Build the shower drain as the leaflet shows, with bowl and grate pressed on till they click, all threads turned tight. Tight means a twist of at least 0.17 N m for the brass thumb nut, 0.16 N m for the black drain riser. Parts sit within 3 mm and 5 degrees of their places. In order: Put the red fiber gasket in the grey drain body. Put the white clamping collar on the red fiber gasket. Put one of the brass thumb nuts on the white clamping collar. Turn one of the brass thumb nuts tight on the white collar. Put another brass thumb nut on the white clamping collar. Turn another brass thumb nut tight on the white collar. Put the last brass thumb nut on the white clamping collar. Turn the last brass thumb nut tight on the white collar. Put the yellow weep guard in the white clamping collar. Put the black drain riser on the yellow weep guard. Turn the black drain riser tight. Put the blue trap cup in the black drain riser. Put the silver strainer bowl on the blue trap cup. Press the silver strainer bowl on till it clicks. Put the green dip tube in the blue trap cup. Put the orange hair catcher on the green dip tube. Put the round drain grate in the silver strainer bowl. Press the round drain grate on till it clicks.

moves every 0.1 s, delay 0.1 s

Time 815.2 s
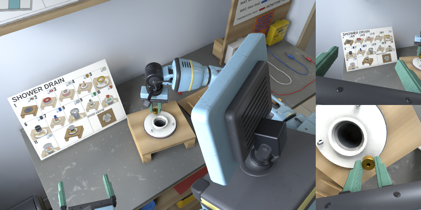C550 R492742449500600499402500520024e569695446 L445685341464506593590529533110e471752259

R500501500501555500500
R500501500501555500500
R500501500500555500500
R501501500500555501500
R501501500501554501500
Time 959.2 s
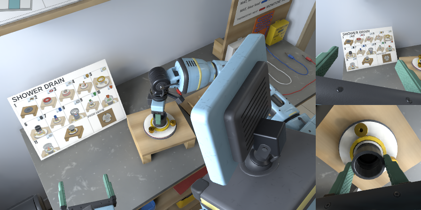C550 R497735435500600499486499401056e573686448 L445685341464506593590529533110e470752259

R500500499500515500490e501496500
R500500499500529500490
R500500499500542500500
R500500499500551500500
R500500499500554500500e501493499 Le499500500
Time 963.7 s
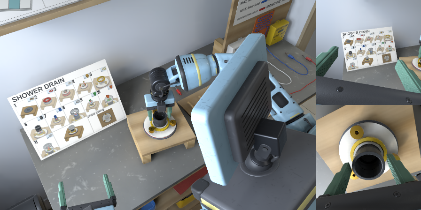C550 R497736435500600499596501529068e573669442 L445685341464506593590529533110e470752259

R500500500500449500500
R500500500500450500500
R500500500500450500500
R500500500500449500500
R500501500500449499500e499505501
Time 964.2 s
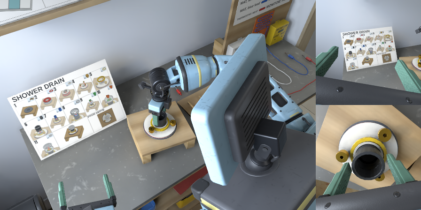C550 R497736435499600499521501598068e573676445 L445685341464506593590529533110e470752259

R500500499500450499500
R500500499500450500500
R500500500499449500500
R500501500499449500500
R500500500500450500500
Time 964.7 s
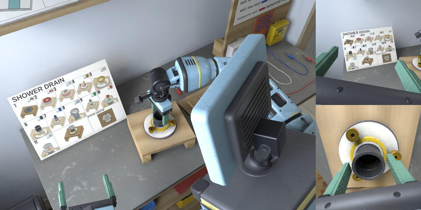C550 R497736435500600498432501573068e573679446 L445685341464506593590529533110e470752259

R500500500500451500500e500503501
R500500500500459500500
R500500500500469500500
R500500500500483500500
R500500500500494500500
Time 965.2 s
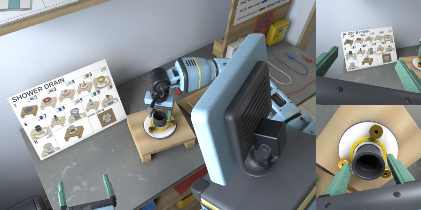C550 R497736435499600499401500516068e573681447 L445685341464506593590529533110e470752259

hold
hold
hold
R500500499500501500497
hold
R500500500500500500497
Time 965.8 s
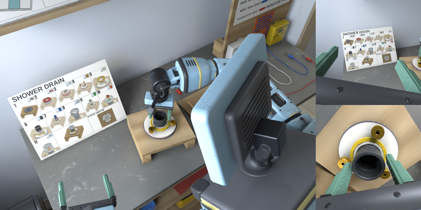C550 R497736435499600499401500515065e573681447 L445685341464506593590529533110e470752259

hold
R500500500500500500497
hold
R500500500500500500497
hold
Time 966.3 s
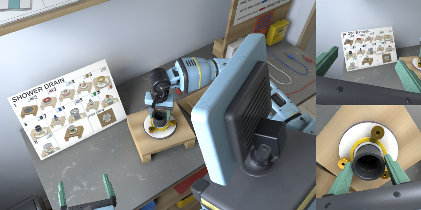C550 R497736435499600499401500515057e573681447 L445685341464506593590529533110e470752259

R500500500500500500497
hold
R500500500500502500500
R500500500500513500500
R500500500500527500500
R500500500500539500500
R500500500500547500500
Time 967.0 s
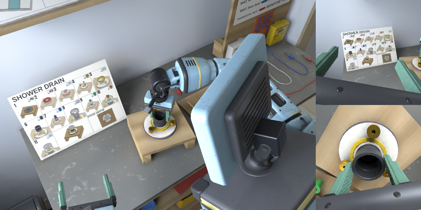C550 R497736435499600499409500542057e573680447 L445685341464506593590529533110e470752259

R500500500500550500500e500491497
R501500500500551500500
R501500500500551500500
R501500500500551500500
R501500500500551500500
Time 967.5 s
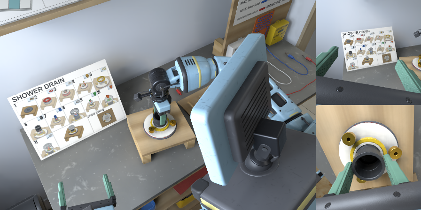C550 R497736435499600498472501596057e573677446 L444685341464506593590529533110e470752259

R501500500500551500500e499490496
R501500499500551500500
R501500499500550500500
R501500499500550499500
R501500499500551500500
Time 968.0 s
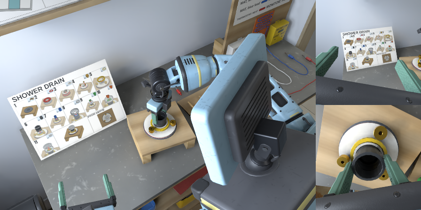C550 R497736435499600499563502578057e573673444 L444685341464506593590529533110e470752259

R501499499500551500500e500488494
R501499499500549500500
R500499499500542500500
R500499499500532500500
R500499500500518500500
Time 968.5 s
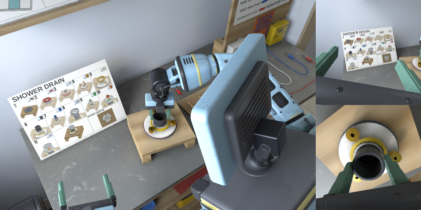C550 R497737435499600499600501499058e573668441 L445685341464506593590529533110e470752259

hold
hold
R500499500500512500500
R500499500500524500500
R500500500500532500497
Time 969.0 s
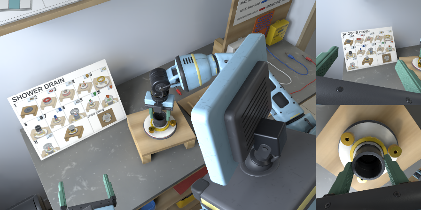C550 R497736435500600499597500477057e573667441 L445685341464506593590529533110e470752259

R500500500500538500500
R500500500500542500500
R500500501500541501500
R500500501500535500500e498490492
R500499500500527500500
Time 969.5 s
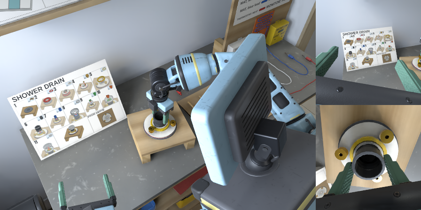C550 R497736435499600498561499421058e572664438 L445685341464506593590529533110e470752259

R499499500501515500500
hold
hold
R500500500500501501512
hold
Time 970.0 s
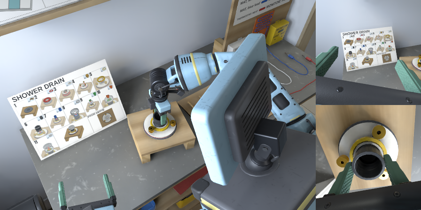C550 R497736435500600499540499408057e571662436 L445685341464506593590529533110e470752259

R500500500
hold
R500498500
R500488500
R502478500500499500460
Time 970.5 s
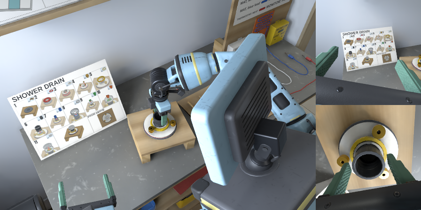C550 R497735435499600499539499408069e572661436 L445685341464506593590529533110e470752259

R511475501503495504460
R522477501506491509460
R533484501507489511460e551481516
R540493501507488510465e557496525
R543499500508488510500e558509529
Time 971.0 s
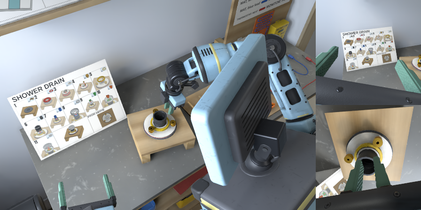C550 R508725435486599507550513415013e587652440 L445685341464506593590529533110e470752259

R544502500510487509500e557518529
R547506500510487506500e553527526
R549509499509487503500e550533523
R551513499506487497500e544530516
R550514499503487491500e539526511
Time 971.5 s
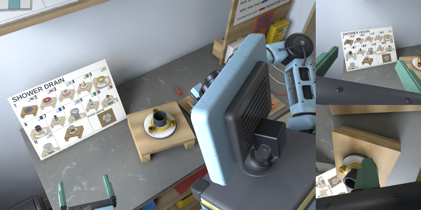C550 R534727435470594518566534433000e618663454 L445685341464506593590529533110e470752259

R546516498498488487500e529524507
R542517497495489485500e523518504
R539519496493490485500
R537521496492490486500
R536527497492488489500
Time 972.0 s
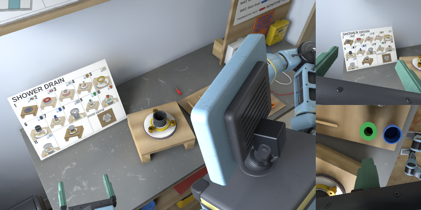C550 R560737434492599507586511450000e636677458 L445685341464506593590529533110e470752259

R533531498493488492500
R523529498496490495500
R511522499498493498500
R503512500
R500504500500499500500
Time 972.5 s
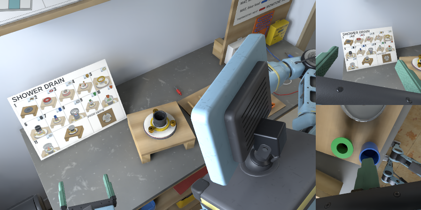C550 R570750433499600499593501464000e643685458 L445685341464506593590529533110e470752259

hold
hold
R501508499
R502516498
R501519499e495504501
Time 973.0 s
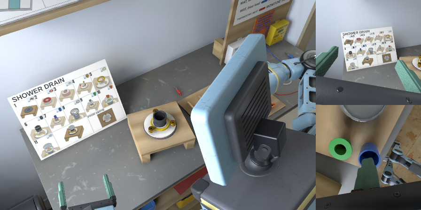C550 R571754433499600499593501464000e643687458 L445685341464506593590529533110e470752259

R500517500
R500510500
hold
hold
hold
R500500500500496500520
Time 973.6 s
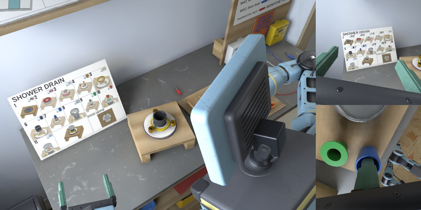C550 R571759433499600499593501464000e642688459 L445685341464506593590529533110e470752259

R500500500500493500500
R500500500500495500500
hold
hold
R500498500
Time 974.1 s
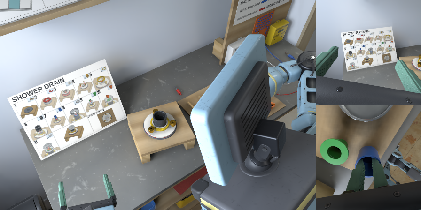C550 R571759433499600499596501470016e642688459 L445685341464506593590529533110e470752259

R499489500
R498478500
R494465500
R488457501e490477497
R480456501500500499500
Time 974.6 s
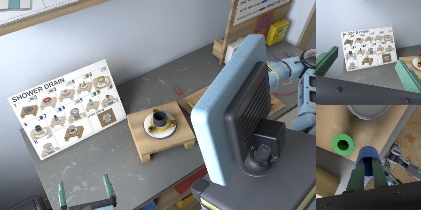C550 R569747433499600499596501470016e642685458 L445685341464506593590529533110e470752259

R473458501
R467463501
R462467502
R459471502
R456475501
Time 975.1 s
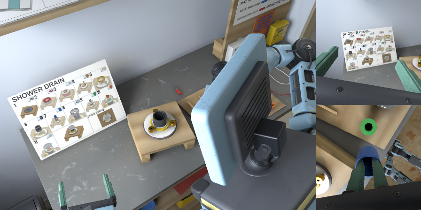C550 R552726433500600499596500471016e627672458 L445685341464506593590529533110e470752259

R454480501500501500500e457483492
R452484502
R451487502
R451490502
R450494502501500501500
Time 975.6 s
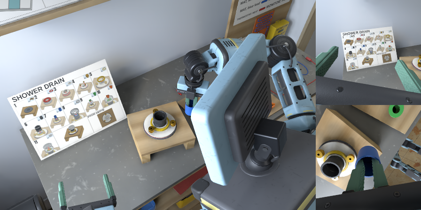C550 R526716434500600498595499470016e603664453 L445685341464506593590529533110e470752259

R450498502
R451504502
R455510502
R469515502
R484517502
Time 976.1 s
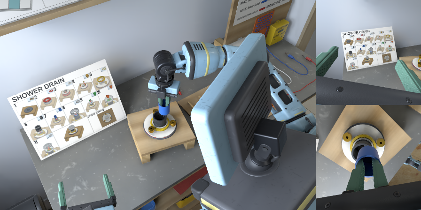C550 R500718435500600498595499470016e578667444 L444685341464506593590529533110e470752259

R494511502
hold
hold
R500500500
R500501500
R500504499
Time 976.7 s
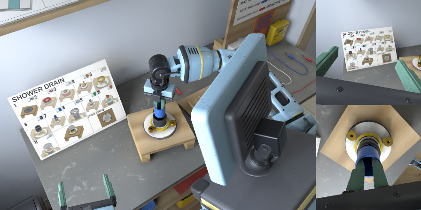C550 R497721435499600498595500470016e574670443 L445685341464506593590529533110e470752259

R500507499
R500508499
R500507500
R500504500
hold
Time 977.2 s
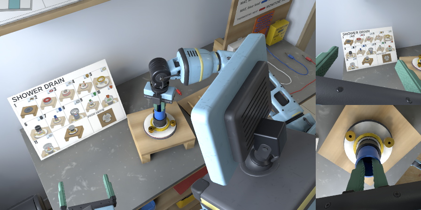C550 R497725435499600498595500470016e574671444 L445685341464506593590529533110e470752259

hold
R500508500
R500517500
R500522500
R499521500
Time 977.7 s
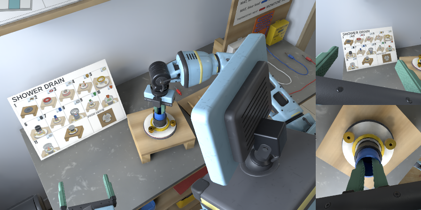C550 R497731435499600498595500470016e574674445 L445685341464506593590529533110e470752259

R500519499
R500514499
R500507500
R500502500
hold
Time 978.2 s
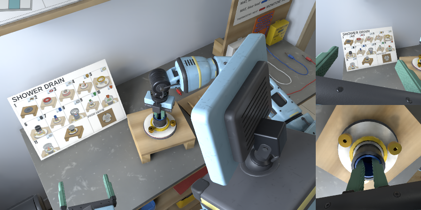C550 R497737435499600498595500470016e573677446 L445685341464506593590529533110e470752259

hold
R500501500500500500492
hold
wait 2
R500493500
R500482500e500489496
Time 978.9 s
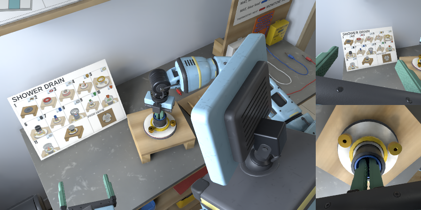C550 R497737435499600498595500470006e573677446 L445685341464506593590529533110e470752259

R504474501502498502540e510483499
R512472504505495506540e523480506
R523475509508493509540
R535483513509491511540
R544491514510490510540
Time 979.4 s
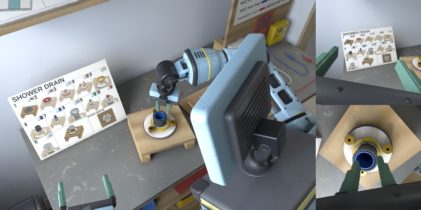C550 R504724437489599507597513478046e589667450 L444685341464506593590529533110e470752259

R548496515510490509540
R549501515510490507540
R550504514510490505527
R550506514510490502500
R550509514508490498500
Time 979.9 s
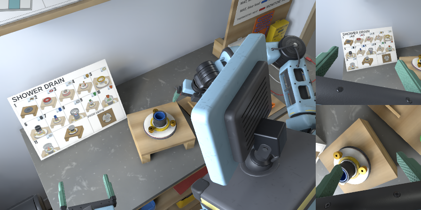C550 R528723445472594521596529499109e617668456 L445685341464506593590529533110e470752259

R551512513506490494500
R551514513505491491500e543522499
R551517513504492490500e541522496
R550520512503491490500
R549522512503491490500
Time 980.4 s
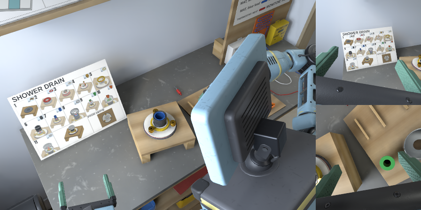C550 R559731453478593528596517521109e648681455 L445685341464506593590529533110e470752259

R547526511502491491500
R542530510503490493500
R536535509504490495500
R526534507504492497500
R514527504503494499500
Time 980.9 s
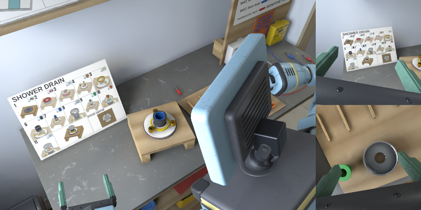C550 R582748458484594531592503539109e668696447 L445685341464506593590529532110e470752259

R505517501502496500500
R501507500
hold
hold
R500509500
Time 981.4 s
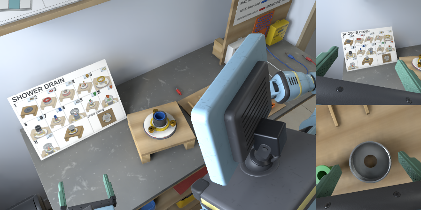C550 R584754459483593532590501544109e670698446 L445685341464506593590529533110e470752259

R500517500
R500519500
R500516500
R500510500
hold
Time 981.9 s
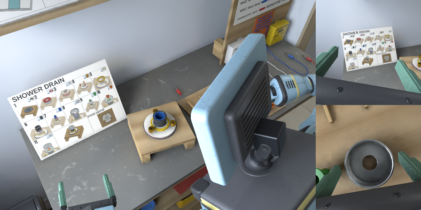C550 R584762459483593532590501543109e669700446 L445685341464506593590529533110e470752259

hold
hold
R500500500500500500460
R500500500500500500460
R500500500500500500460
